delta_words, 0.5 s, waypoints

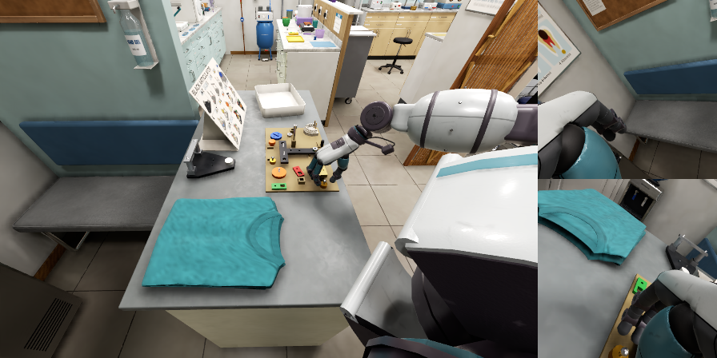R 201 518 511, 1 100 0, -100 1 -4, 32, tips 21 32 153, 34 84 154, 9 84 154. L -562 100 206, 0 100 0, 73 1 -68, 119, tips 22 14 152, 30 -130 154, 6 -130 154. Base. Head -47 45. Camera 567, 0 71 70, 100 0 0

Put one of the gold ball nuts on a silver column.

R right 1 down 20 away 2 tipaway 0 open 1t500500500i500500500 L right 0 B500500500
